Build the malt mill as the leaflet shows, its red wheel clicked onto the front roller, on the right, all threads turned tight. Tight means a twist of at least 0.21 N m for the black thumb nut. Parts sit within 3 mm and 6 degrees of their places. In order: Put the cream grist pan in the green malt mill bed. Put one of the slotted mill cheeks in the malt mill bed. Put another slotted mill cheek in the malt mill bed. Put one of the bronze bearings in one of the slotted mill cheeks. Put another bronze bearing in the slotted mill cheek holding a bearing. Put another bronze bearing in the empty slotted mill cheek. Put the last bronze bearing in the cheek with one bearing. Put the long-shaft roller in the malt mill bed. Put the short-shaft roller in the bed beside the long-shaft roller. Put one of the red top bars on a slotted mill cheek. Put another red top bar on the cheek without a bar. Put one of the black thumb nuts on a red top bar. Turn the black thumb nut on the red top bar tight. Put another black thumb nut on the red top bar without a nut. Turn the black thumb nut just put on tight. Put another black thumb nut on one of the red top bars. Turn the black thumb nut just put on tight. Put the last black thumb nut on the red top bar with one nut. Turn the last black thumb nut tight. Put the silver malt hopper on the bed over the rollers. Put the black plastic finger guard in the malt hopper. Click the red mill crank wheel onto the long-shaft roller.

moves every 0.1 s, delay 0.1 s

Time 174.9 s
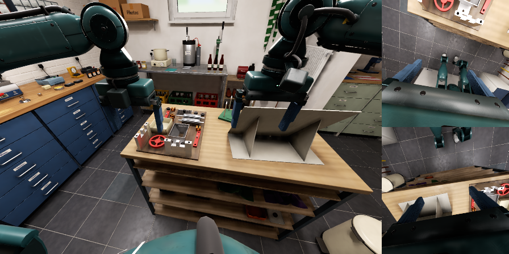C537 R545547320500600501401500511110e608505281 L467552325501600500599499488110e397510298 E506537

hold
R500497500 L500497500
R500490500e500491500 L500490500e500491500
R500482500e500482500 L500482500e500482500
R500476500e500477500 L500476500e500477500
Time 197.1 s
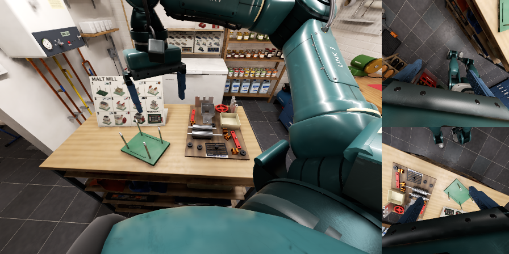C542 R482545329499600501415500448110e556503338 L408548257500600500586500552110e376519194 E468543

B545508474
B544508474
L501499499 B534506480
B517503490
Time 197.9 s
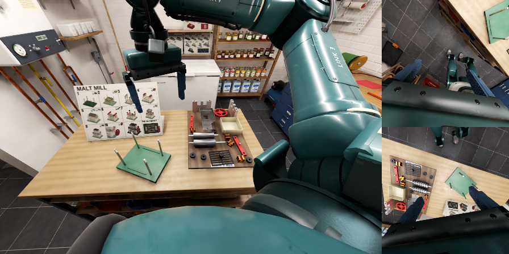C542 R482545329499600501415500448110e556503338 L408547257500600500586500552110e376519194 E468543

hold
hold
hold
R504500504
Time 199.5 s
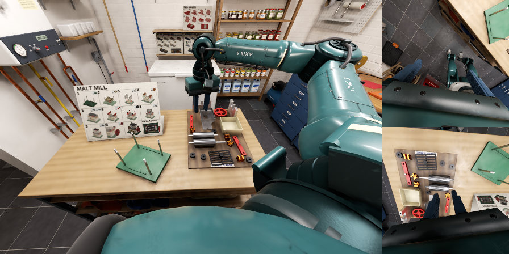C542 R514574362499600500405499470026e584524335 L408547257500600500586500552110e376519194 E468543

R533535534500509500500e511509495
R532535534501509500500e509511496
R532535534501509500500e504511499
R532536533500508500500e501513501
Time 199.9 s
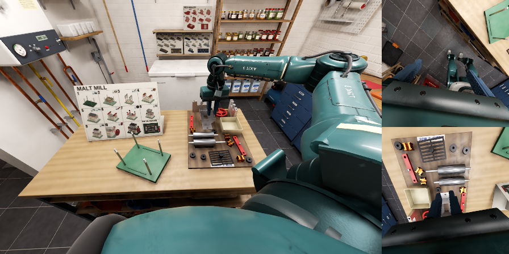C542 R528590377500600500401500484019e589529334 L408547257500600500586500552110e376519194 E468543

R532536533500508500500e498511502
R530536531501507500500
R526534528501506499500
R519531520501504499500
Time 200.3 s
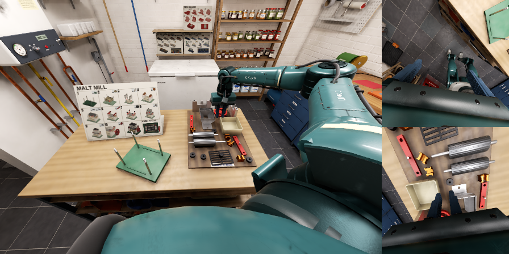C542 R542605391499600500400499496019e588533334 L408547257500600500586500552110e376518194 E468543

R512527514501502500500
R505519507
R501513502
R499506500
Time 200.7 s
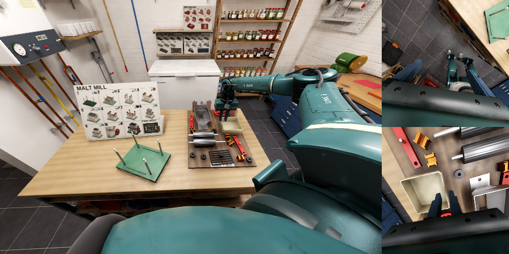C542 R548616397500600500400500500019e585538337 L408547257500600500586500552110e376518194 E468543

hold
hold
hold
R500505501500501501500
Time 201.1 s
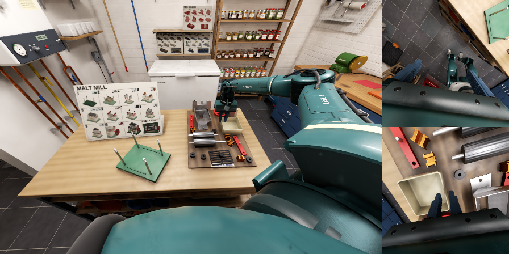C542 R548618397500600500400500500019e585538337 L408547257500600500586500552110e376518194 E468543

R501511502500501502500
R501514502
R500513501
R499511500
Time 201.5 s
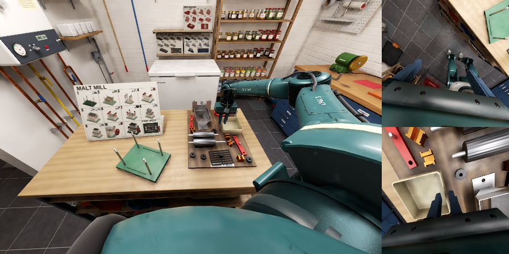C542 R548623398498600500400498500019e584540337 L408547257500600500586500552110e376518194 E468543

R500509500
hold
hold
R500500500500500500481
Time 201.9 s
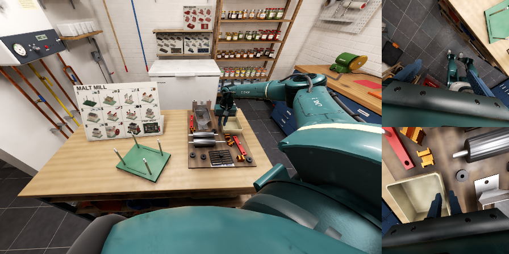C542 R548626398498600500400498500019e583541338 L408547257500600500586500552110e376518194 E468543

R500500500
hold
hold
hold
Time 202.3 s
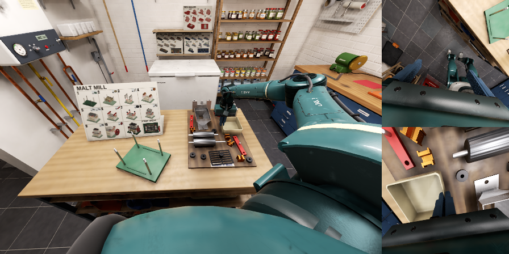C542 R548626398498600500400498500003e583541338 L408547257500600500586500552110e376518194 E468543

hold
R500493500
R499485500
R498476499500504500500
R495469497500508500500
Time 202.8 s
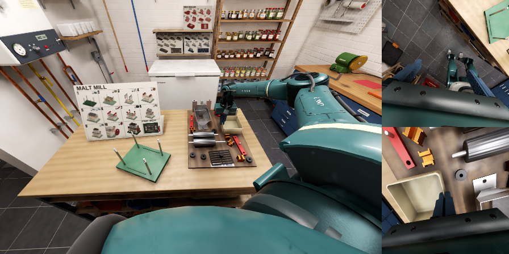C542 R548623398498600500400498500002e584540337 L408547257500600500586500552110e376518194 E468543

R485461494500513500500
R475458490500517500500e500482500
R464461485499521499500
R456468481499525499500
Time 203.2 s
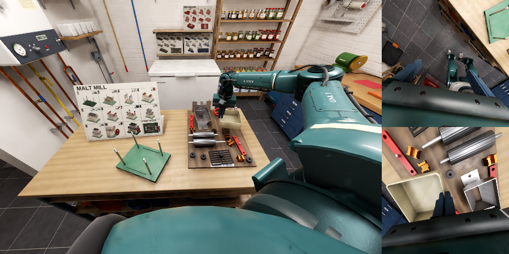C542 R542607395498600501402498519002e586535336 L408547257500600500586500552110e376519194 E468543

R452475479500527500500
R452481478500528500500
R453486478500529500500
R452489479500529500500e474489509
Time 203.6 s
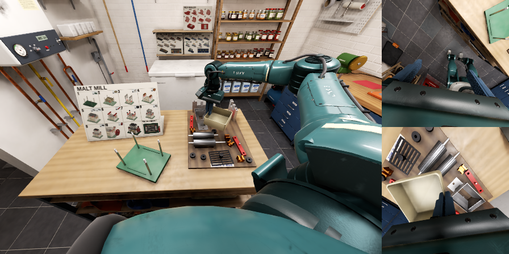C542 R522596386499600500416499555002e580530339 L408548257500600500586500552110e376519194 E468543

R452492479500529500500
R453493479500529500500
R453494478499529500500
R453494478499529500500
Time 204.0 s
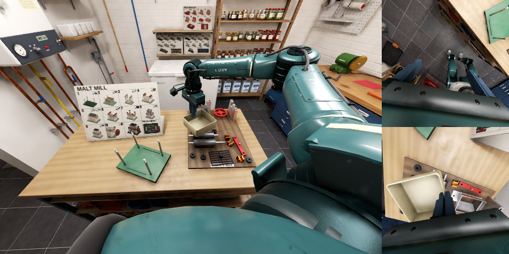C542 R502592377499600501447499585002e568526343 L408548257500600500586500552110e376519194 E468543

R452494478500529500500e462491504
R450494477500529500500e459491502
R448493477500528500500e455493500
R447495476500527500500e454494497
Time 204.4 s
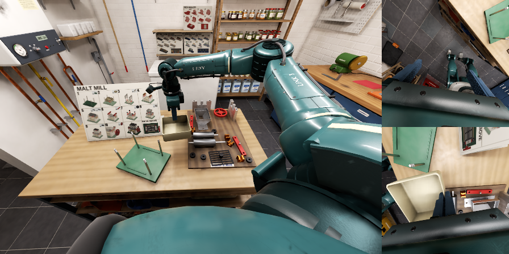C542 R481590368499600500488500599002e551523345 L408548257500600500586500552110e376519194 E468543

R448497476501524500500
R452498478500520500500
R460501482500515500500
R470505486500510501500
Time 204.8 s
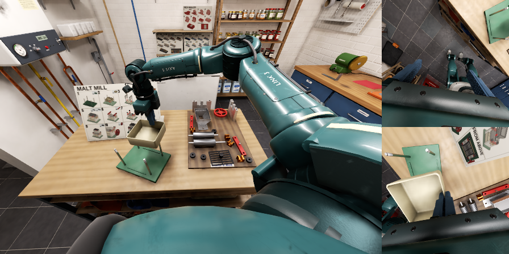C542 R458588358500600500524500597002e531522343 L408548257500600500586500552110e376519194 E468543

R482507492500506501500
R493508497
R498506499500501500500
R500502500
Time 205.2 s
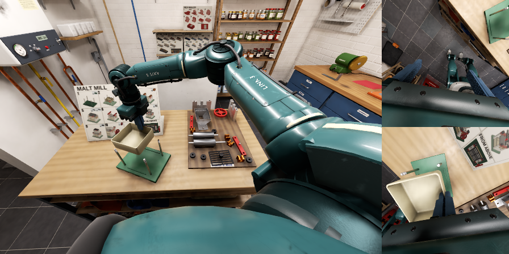C542 R450591354499600500534500594002e522523341 L408548257500600500586500552110e376519194 E468543

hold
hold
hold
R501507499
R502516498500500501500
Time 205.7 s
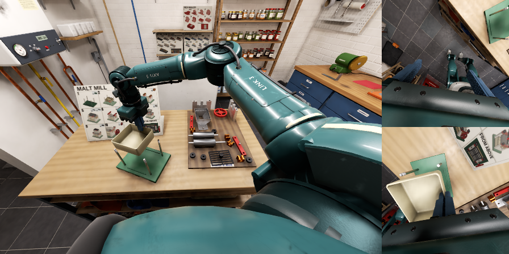C542 R449592354499600500534500594002e522524341 L408548257500600500586500552110e376519194 E468543

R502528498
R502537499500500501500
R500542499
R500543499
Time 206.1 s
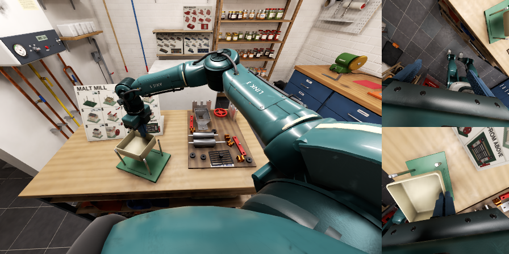C542 R450603353498600500534500594002e522529342 L408548257500600500586500552110e376519194 E468543

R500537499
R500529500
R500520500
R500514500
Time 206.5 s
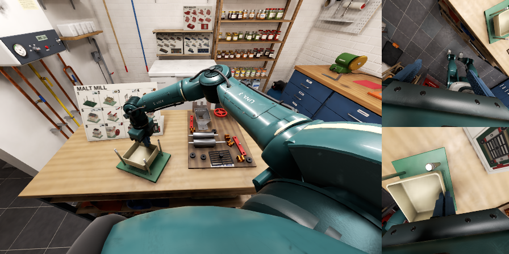C542 R450619353498600500534500594002e520538341 L408548257500600500586500552110e376519194 E468543

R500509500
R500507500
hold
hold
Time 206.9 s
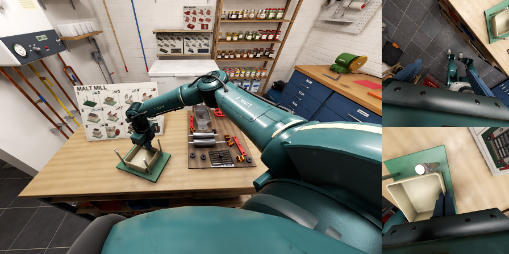C542 R450624353498600501534500594002e519541341 L408548257500600500586500552110e376519194 E468543

hold
R500500500500500500510
R500500500500500500508
hold
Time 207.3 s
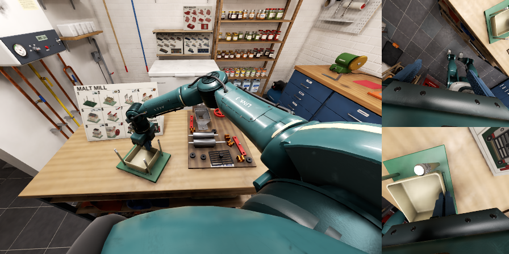C542 R450624353498600501534500594007e519541341 L408548257500600500586500552110e376519194 E468543

hold
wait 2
R500493500
R501485501
R504479506501502500500e505484502 Le500500500
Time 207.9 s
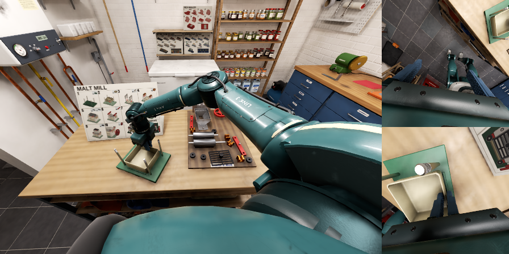C542 R450623353498600501534500594010e520541341 L408548257500600500586500552110e376519194 E468543

R509477512502504500516
R518478524504507500500
R528480536506511501500
R534484544508514501500
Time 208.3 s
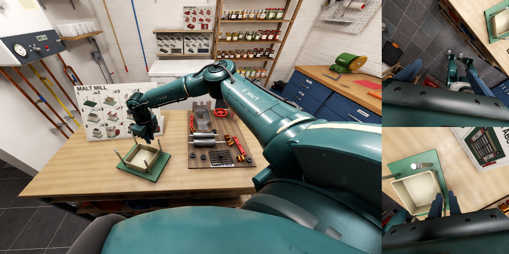C542 R454614359498600504540497592021e524534343 L408548257500600500586500552110e376519194 E468543

R537487548509516502500
R538490549511518503500
R539492550512520504500
R538492550512521505500
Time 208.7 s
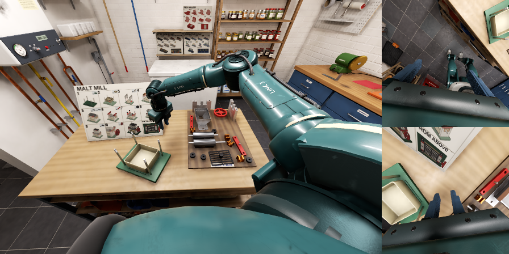C542 R470608379497598518561487579026e538529345 L408548257500600500586500552110e376519194 E468543

R538493550512521506500e523495501
R538494551513521507500e521496500
R539494551513520508500
R539494550512519509500
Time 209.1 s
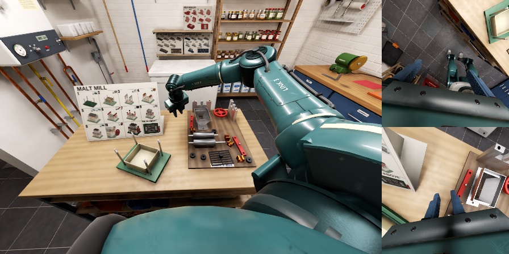C542 R487605401497593536583482553026e549527346 L408548257500600500586500552110e376519194 E468543

R539494550512519510500
R538495549512517510500
R538496549511515509500
R537498547509513509500
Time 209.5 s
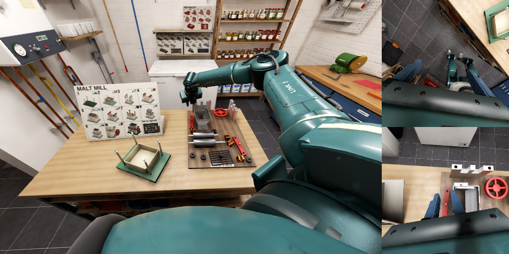C542 R504602422497585553596489524026e557530345 L408548257500600500586500552110e376519194 E468543

R534501543508511508500
R528505535506508506500
R519510525504505504500
R509512513
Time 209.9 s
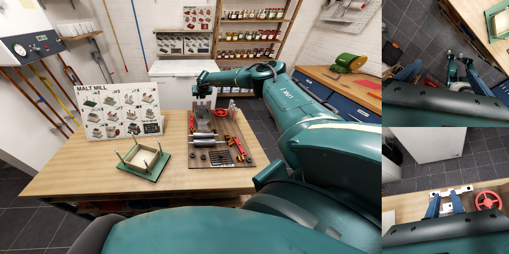C542 R518602440497578563600498507026e558537345 L408548257500600500586500552110e376519194 E468543

R501512504
R499507500
hold
hold
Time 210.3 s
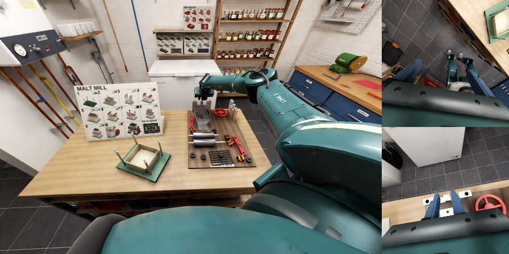C542 R521607444497577564600500505026e555541346 L408548257500600500586500552110e376519194 E468543

hold
R500507500500500501500
R499513501
R499516501500500501500
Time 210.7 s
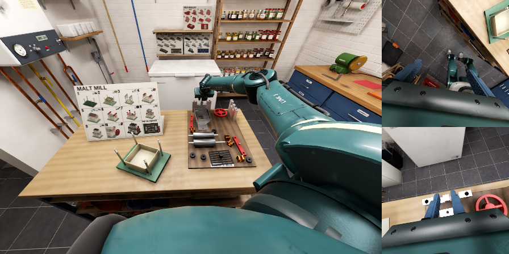C542 R521609444497577564600500505026e555542346 L408548257500600500586500552110e376519194 E468543

R499514500
R500512499
R500509500
R500506500
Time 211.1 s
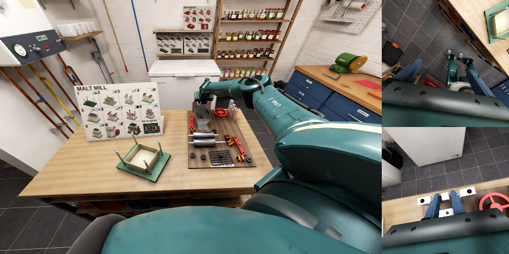C542 R521614444496577564600501505026e553546346 L408548257500600500586500552110e376519194 E468543

hold
hold
R500499500500500500474
hold
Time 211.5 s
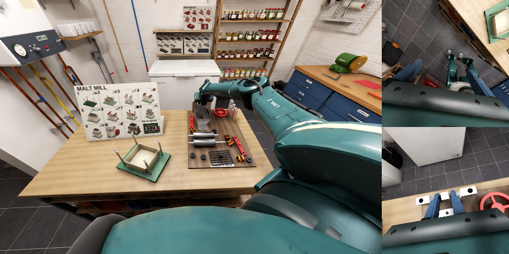C542 R521615444496577564600501505025e553547345 L408548257500600500586500552110e376519194 E468543

R500500500
hold
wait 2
R500493500
R499485500
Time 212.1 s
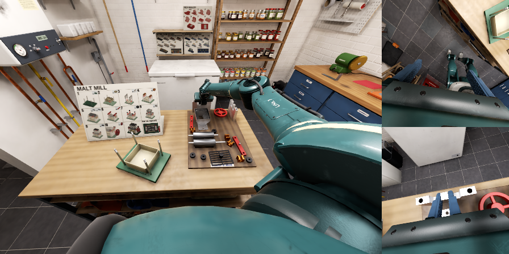C542 R521615444496577564600501505016e553547345 L408548257500600500586500552110e376519194 E468543

R498474499500498500500e508480501
R495466495500496500500
R488459488499494500500
R480457479498492499500
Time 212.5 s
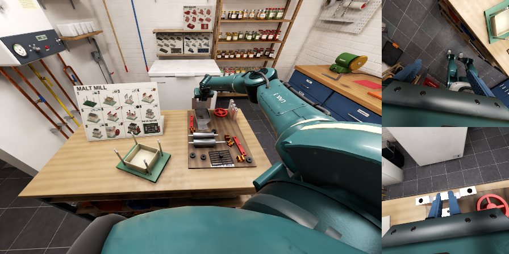C542 R520606443494577563600501508016e556539345 L408548257500600500586500552110e376519194 E468543

R471460471498489499500
R464466464498487499500
R460474459497486499500
R458481457497485500500
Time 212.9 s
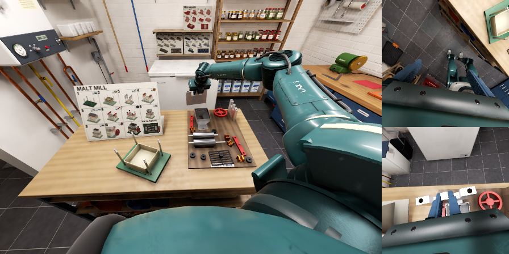C542 R508590431486579559597500523016e564528344 L408548257500600500586500552110e376519194 E468543

R457486456498484500500e501488498
R456489455498483500500e499489498
R455491455499482500500e495493500
R455492455499482501500e493493500
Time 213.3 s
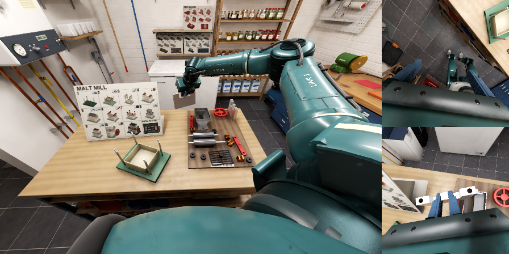C542 R490583412474581552589500545016e565523343 L408547257500600500586500552110e376519194 E468543

R456493454499482501500e490494501
R457493454500482501500e489495501
R456493454501482502500e486494501
R456492454501483502500
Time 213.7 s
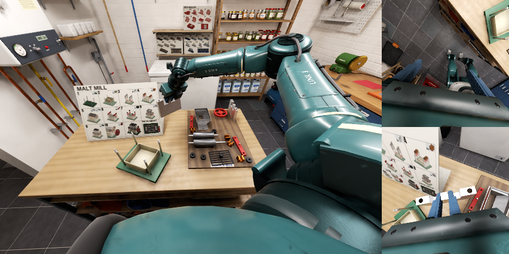C542 R471581393461581543574501567016e561520343 L408548257500600500586500552110e376519194 E468543

R457492454501484502500
R458493455501485502500
R458493455501485502500
R458494455502486503500e472495499
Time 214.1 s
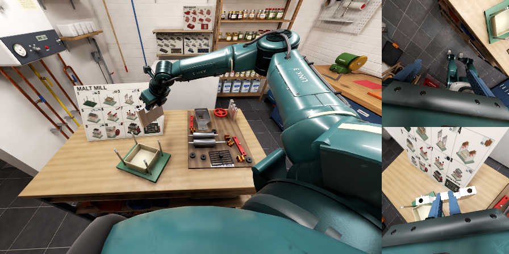C542 R453578374449580533556501583016e553519344 L408548257500600500586500552110e376519194 E468543

R460496456502488503500e470495498
R462498459502490502500e470497497
R469501466501493502500e473500497
R477504475501495502500e479501497
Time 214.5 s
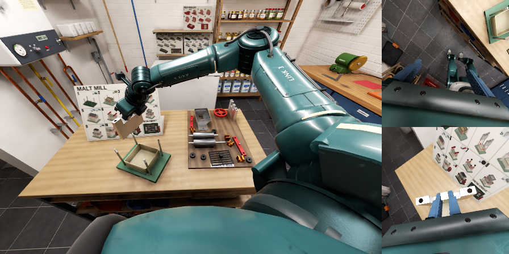C542 R435577355442577525540500592016e540517343 L408548257500600500586500552110e376519194 E468543

R487506486500497501500
R495507494
R499504498
hold
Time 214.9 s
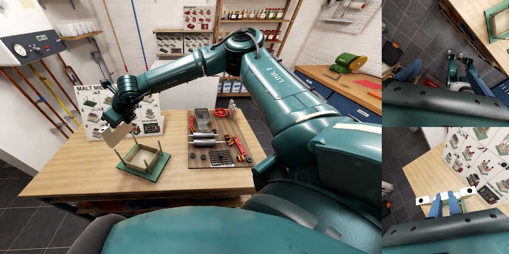C542 R428580348439576523535500594016e533518342 L408548257500600500586500552110e376519194 E468543

hold
hold
R501500499
R502502498500499500500
R502503498
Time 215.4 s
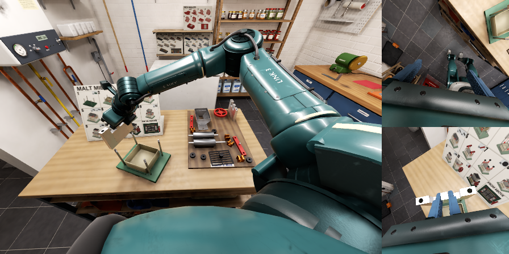C542 R428580347439576523535500594016e533518342 L408548257500600500586500552110e376519194 E468543

R501502499500499500500
R500502499
R500503500
R500504500
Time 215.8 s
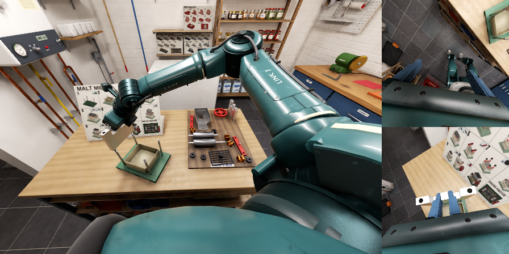C542 R428582347439577522534500594016e533519343 L408548257500600500586500552110e376519194 E468543

R501504500
R501504499
R500504499
R500505499
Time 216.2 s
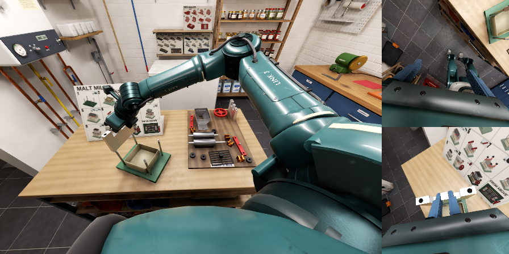C542 R429584347439577522534500594016e533521343 L408548257500600500586500552110e376519194 E468543

R500505500
R501505500
R501504500
R500504500
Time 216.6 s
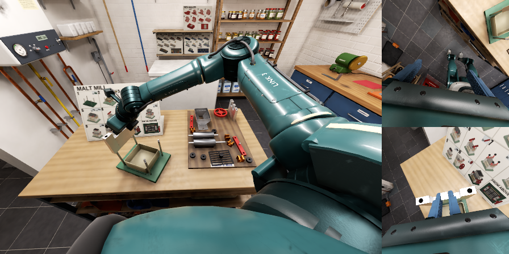C542 R428587347439577522534500594016e532522343 L408548257500600500586500552110e376519194 E468543

R500504500
R500504500
hold
hold
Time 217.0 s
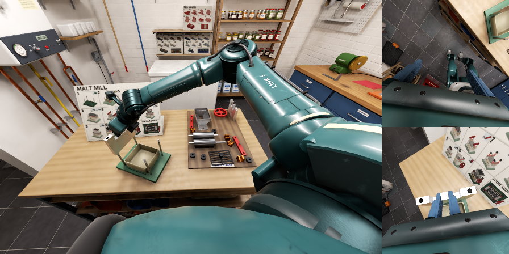C542 R428589347439577522534500594016e532523343 L408548257500600500586500552110e376519194 E468543

hold
hold
hold
R501498499
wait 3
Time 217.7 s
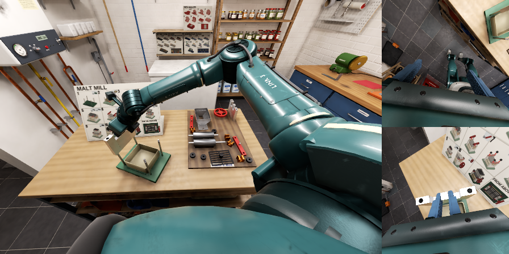C542 R428589347439576522534500594016e532524343 L408548257500600500586500552110e376519194 E468543

R501507500
R501516500
R500526499e495513501
R500531499e494518501
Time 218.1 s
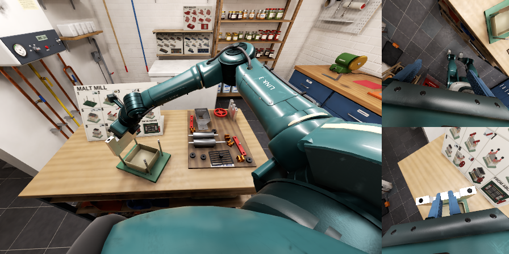C542 R429593347439576522534500594016e532526344 L408548257500600500586500552110e376519194 E468543

R500533499e495521501
R501532499e493522500
R500525499e496517500
R500518499e496513499
